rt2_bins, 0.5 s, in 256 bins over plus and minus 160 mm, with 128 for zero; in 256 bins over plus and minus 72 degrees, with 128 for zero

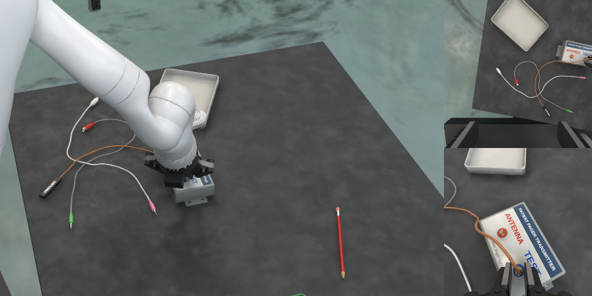R 523 -226 911, 31 39 -87, 79 -61 0, 15. L 458 39 1180, 0 0 -100, 0 -100 0, 85. Camera 37 -1129 1903, 40 63 -67, 86 -51 4

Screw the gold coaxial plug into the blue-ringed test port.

0 132 126 129 129 128 177 211 128 128 128 128 128 128 0
